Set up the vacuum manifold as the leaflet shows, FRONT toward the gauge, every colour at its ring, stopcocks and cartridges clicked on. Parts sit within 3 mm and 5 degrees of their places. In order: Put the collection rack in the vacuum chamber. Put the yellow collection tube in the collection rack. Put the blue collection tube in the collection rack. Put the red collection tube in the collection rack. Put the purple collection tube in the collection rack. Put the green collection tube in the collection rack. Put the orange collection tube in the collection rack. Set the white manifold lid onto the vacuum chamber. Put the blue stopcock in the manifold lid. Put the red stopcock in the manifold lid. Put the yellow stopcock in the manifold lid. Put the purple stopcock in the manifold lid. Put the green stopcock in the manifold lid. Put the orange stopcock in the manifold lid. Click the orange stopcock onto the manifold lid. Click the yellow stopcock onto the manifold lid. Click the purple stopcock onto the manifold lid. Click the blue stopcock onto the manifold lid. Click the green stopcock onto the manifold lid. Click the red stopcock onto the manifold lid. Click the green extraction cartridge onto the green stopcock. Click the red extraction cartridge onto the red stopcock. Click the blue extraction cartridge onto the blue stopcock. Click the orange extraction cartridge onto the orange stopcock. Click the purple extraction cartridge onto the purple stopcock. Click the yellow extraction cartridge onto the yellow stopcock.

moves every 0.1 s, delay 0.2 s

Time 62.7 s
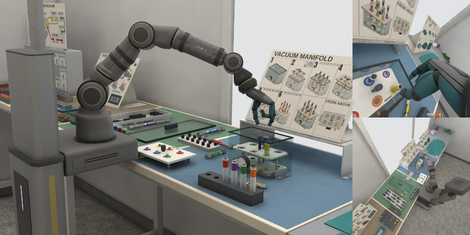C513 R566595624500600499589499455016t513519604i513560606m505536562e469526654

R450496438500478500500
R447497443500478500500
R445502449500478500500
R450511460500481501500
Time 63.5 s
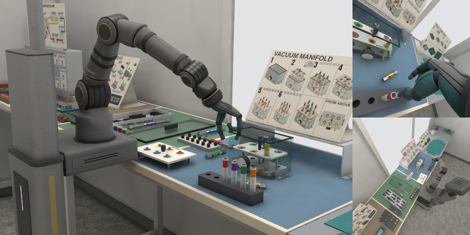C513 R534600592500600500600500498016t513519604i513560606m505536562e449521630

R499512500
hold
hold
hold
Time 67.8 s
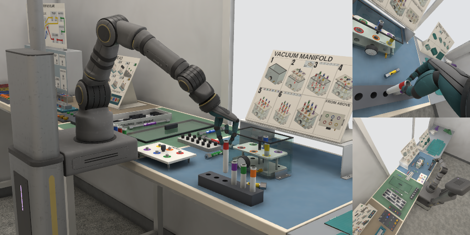C513 R535597593500600500600500498005t513526604i514549605m505538553e449521631

R534467557499516500500
R534472566500519500500
R530475571500520500500
R524481574500520500500
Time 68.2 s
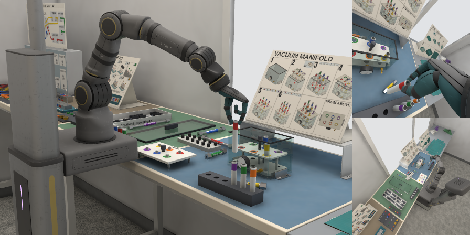C513 R546586609499600499598501481005t513526604i514549605m505538553e451517643

R519487575500519499500
R513499570500517499500
R508512560500515499500e507502520
R503527545500511500500
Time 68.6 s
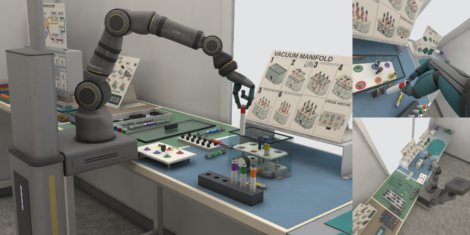C513 R553581634499600499592500460005t513526604i514549605m505538553e453516655

R501536530500508500500
R500536516
R500529507
R500517502
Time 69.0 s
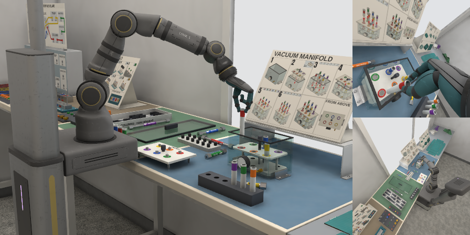C513 R554591646499600499587500450005t513526604i514549605m505538553e457518659

R500508500
hold
hold
hold
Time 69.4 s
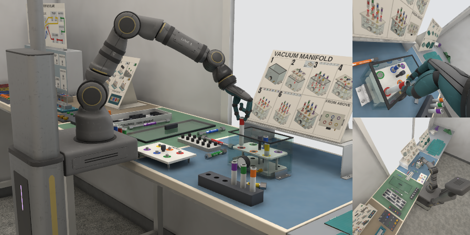C513 R554596647499600499586500450005t513526604i514549605m505538553e458518659

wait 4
R501504499
R501509498501500501500
R501518498
R501525499
R501531500
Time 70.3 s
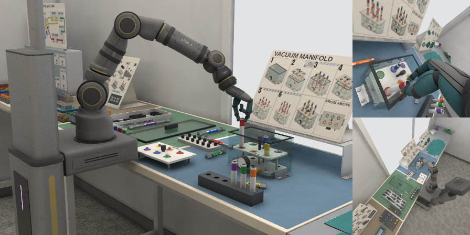C513 R554598646499600500586501450005t513526604i514549605m505538553e459519659

R500532501
R500528501
R500520500
R500511500
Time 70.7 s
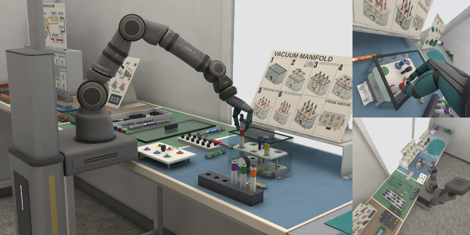C513 R554608646498600500586502450005t513526604i514549605m505538553e464522661

R500505500
hold
hold
hold
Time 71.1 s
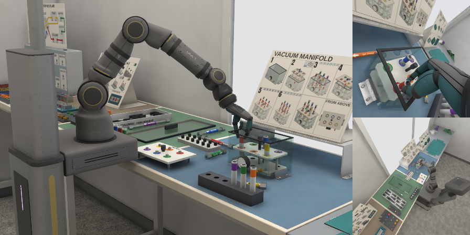C513 R554612646499600500586501450005t513526604i514549605m505538553e465523661

Rt500506498i500495498
Rt501500500i500499500
Rt500499500i500501500
Rt500498500i500501500
Rt500498500i500502500
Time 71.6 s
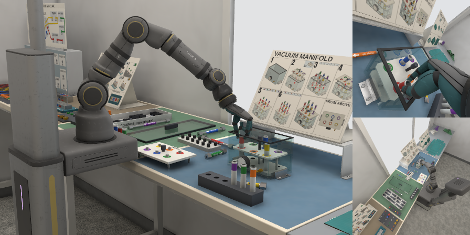C513 R554612646499600500586501450007t513525604i513550606m505538553e465523661

Rt500497500i500503500
Rt500498500
Rt499500500i500504500m500500503
Rt500501500m500500504
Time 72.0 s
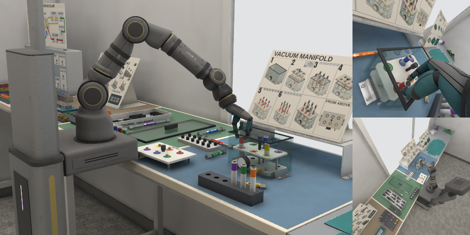C513 R554612646499600500586501450011t513522604i513553606m505538553e465523661

Rm500498505
R500495500t500501500m500499505
R500486500m500501503
R501475498t500497500i500504500m500501503
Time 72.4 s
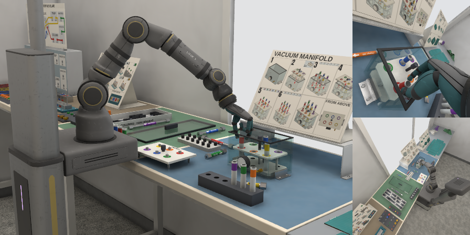C513 R554612646499600500586501450011t513522604i513556606m505536558e465523661

R501465495500499499500m500500502
R502462485499497499500m500500502
R503465470499493499500
R503475453499489498500t500499500m500500501
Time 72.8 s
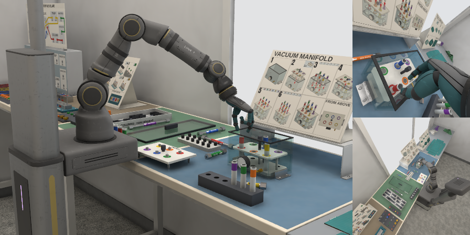C513 R555602645499600500587501451016t513520604i513559606m505537561e461520659

R501484437499485498500
R497491428499483497500
R491494424499482497500
R485495423499482496500i499500500
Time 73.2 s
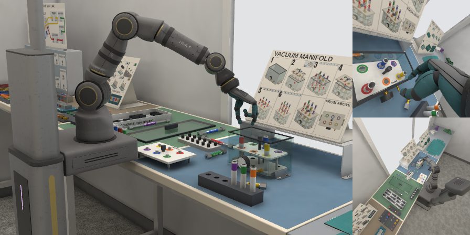C513 R555595626501600499594499465017t513519604i513560606m505537562e458519648

R478496424499482496500e478510443
R474498427499482496500
R470503433500483496500
R472512445500486497500
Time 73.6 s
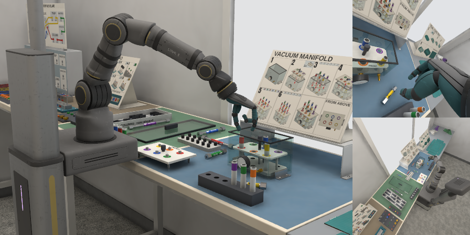C513 R548594601505600499599495485017t513519604i513560606m505537562e451522630

R478523460500490498500
R486528476
R493527489499497499500
R497520497
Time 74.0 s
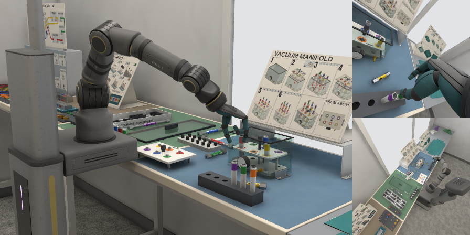C513 R539600585508600500600492499017t513519604i512560606m505537562e445528617

hold
hold
R501501501
hold
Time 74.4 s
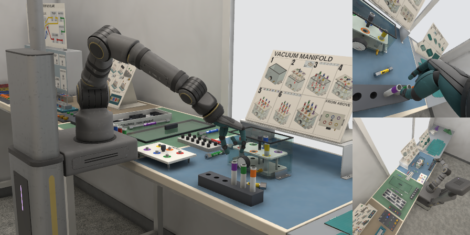C513 R539605584509600500600491500017t513519604i512560606m505537562e445530615

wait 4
R500500502
hold
hold
hold
R501508500
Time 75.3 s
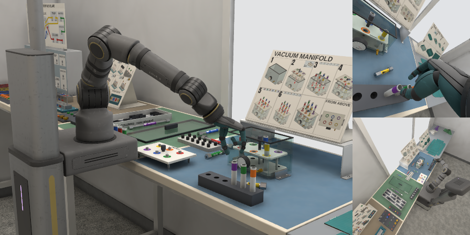C513 R539605584509600500600491500017t513519604i512560606m505537562e445530615

R501517500
R501523500
R501522500
R501515500
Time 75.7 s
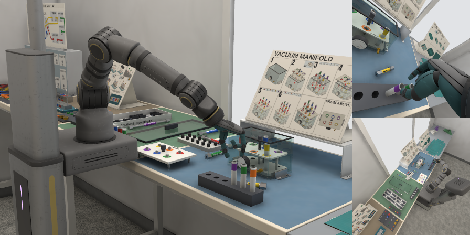C513 R539610584509600500600491500017t513519604i512560606m505537562e445532613

hold
hold
Rt500503500i500496500
Rt500505500i500493500
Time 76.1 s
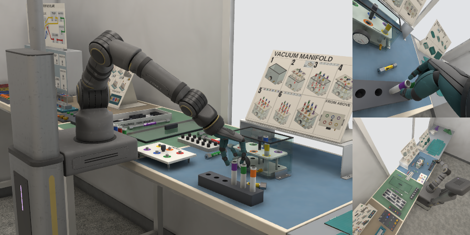C513 R539614584509600500600491500017t513519604i512560606m505537562e446534612

Ri500493500
Rt500504500i501493500
Rt500504500i501493500
Ri501493500
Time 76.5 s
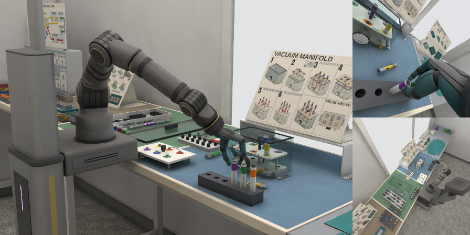C513 R539614584509600500600491500008t513524604i513553606m505537562e446534612

Rt500501500i500497499
Rt500505498i501493497m500500499
Rt501511497i502490496m500500497
Rt501513496i502488496
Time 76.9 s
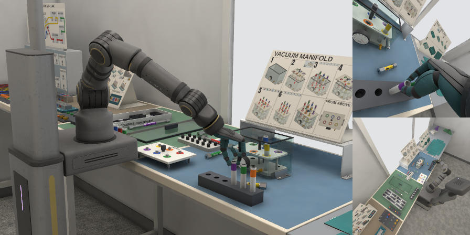C513 R539614584509600500600491500006t513524605i513549606m505537562e446534612

R501499501m500500497
R501494501t501513496m500500497
R501487501i502488495
R500478501m500500497
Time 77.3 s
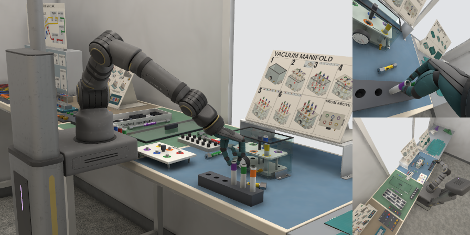C513 R539613584509600500600491500005t513526604i513549606m505537558e446534612

R500473501
R500475501
R501481501t501512497i502488496m500500498
R501489501
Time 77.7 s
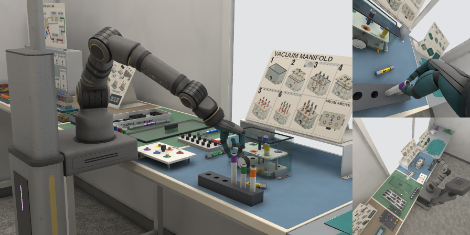C513 R539605584509600499600491500005t513526604i513549605m505537555e445530615

hold
Rt501512496m500501498
hold
hold
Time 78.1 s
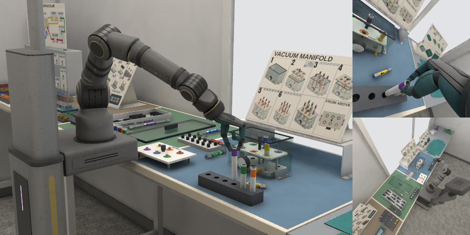C513 R539603584509600500600491500005t513526604i513549606m505537554e445529616

R501491501
R504481503500501500500
R514470509500504500500
R526465516500507501500
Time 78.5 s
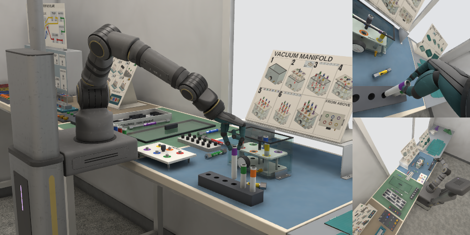C513 R539600584509600500600491500005t513526604i513549606m505538553e445528617

R540466527500511501500
R551469537500514501500
R555473546500516501500
R554476551500517501500
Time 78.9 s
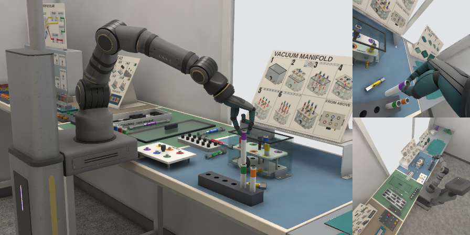C513 R551589591508600499599492488005t513526604i513549606m505538553e453526625

R550479556499518500500
R547481560499517500500
R543487563499516500500
R538494563500515500500
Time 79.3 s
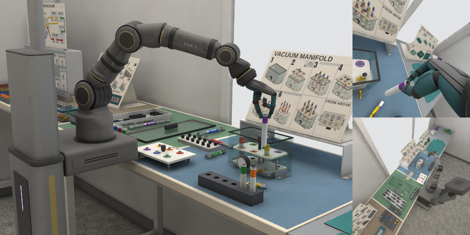C513 R569582608506600497595494469005t513526604i513549606m505538553e466527639

R531506558500513500500
R523517549500511500500
R515529536500508500500
R510536523500505500500
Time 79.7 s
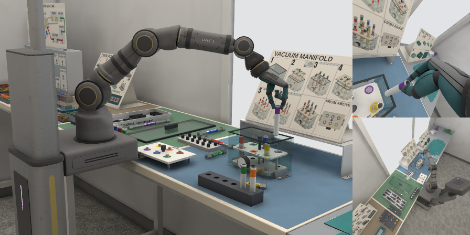C513 R581583628505600497589494454005t513526604i513549606m505538553e476534650

R505535512
R502528505500501500500e505506501
R500516502
R500507501
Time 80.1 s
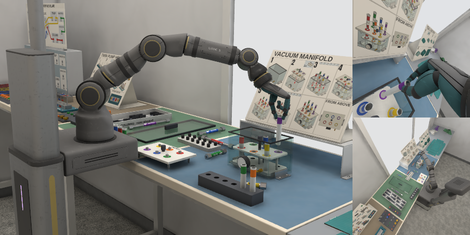C513 R583594634504600496586494450005t513526604i513549606m505538553e480538654

hold
hold
hold
hold
hold
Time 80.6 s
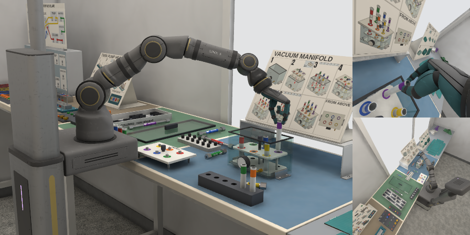C513 R583596634505600496586494450005t513526604i513549606m505538553e480538654

R500499499
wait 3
R499505500500500499500
R499511499
R499520499
R500527500
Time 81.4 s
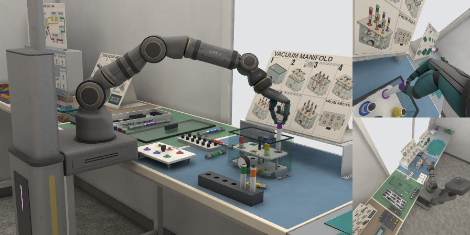C513 R583597634505600496586494450005t513526604i513549606m505538553e480538654

R500531500
R500532500
R500526501
R500519501
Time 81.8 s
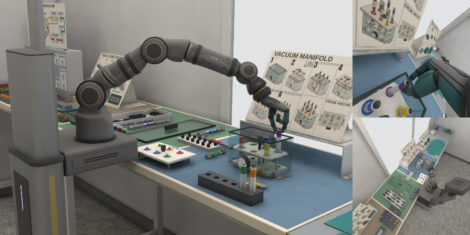C513 R583606633505600496586494450005t513526604i513549606m505538553e482540654

R500510500
hold
R500501500
hold
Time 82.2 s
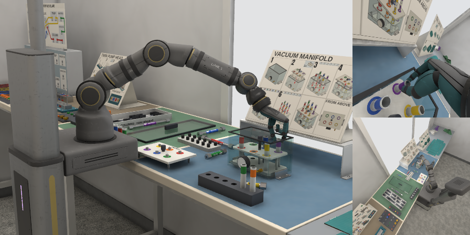C513 R583612633505600496586493450005t513526604i513549606m505538553e483542655

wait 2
Rt501509498i502491497
Rt500503499i500497499
Rt500499500i500501500
Rt500499500
Rt500498500i500502500
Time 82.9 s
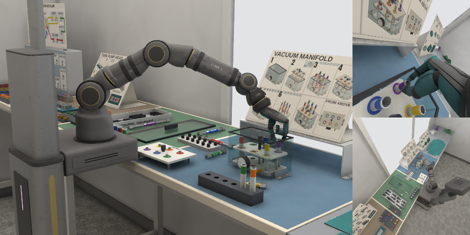C513 R583612633505600496586493450007t513524604i513550606m505538552e483542655

Rt500498500i499502500
Rt500497500i499503500
Rt500498500i499504500m500500502
Rt500501500i500504500m500500503
Rm500499506
R500498500m500497505
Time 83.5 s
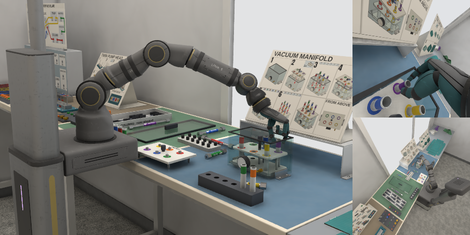C513 R583612633505600496586493450012t513522604i512555606m505538554e483542655

R500490500i500500499m500499505
R499480500t500498500i500502499m500500504
R498469497t500496500i500503500
R494463491500499500500i500503500
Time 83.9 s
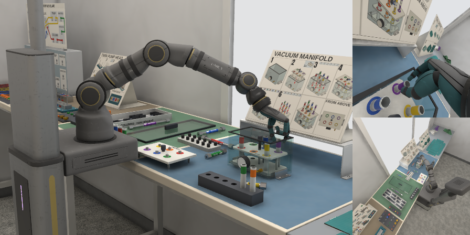C513 R583609633505600496586494450011t513523604i513556605m506536560e482541655

R486468478500497500500m500500501
R477478465500495501500
R468491449501493502500
R462501440501492502500
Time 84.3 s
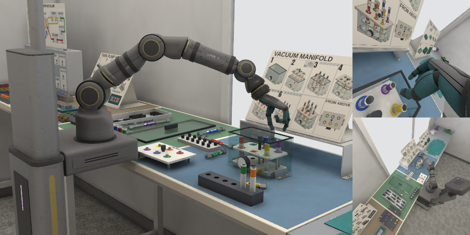C513 R579599627506600496588493452016t513519604i513559605m506536562e477534651

R459507434501491502500
R458510433501491502500
R457511432501491502500
R458511433501491502500e471504450
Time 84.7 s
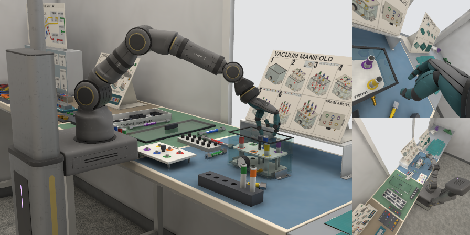C513 R565600606503600498592496461016t513519604i513559605m506536562e468529638

R461510438501491502500
R465509445501492502500
R474506458500494502500
R482504471500496501500
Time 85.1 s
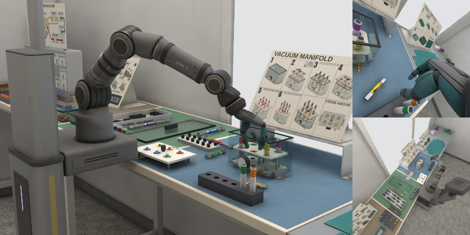C513 R551604585501600500596499471016t513519604i513559605m506536562e458531622

R490503485
hold
R499500499
hold
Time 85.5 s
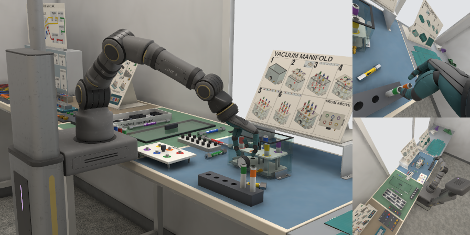C513 R546605577500600500597500475016t513519604i513559605m506536562e455533617

hold
B500501499
B499503497
B499504496
hold
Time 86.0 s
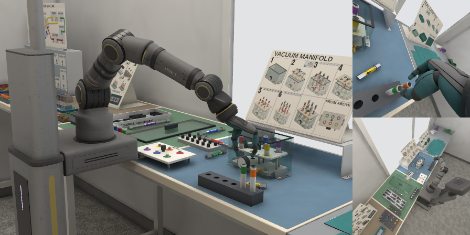C513 R545605577500600500597500474016t513519604i513559605m506536562e454533618

hold
hold
hold
hold
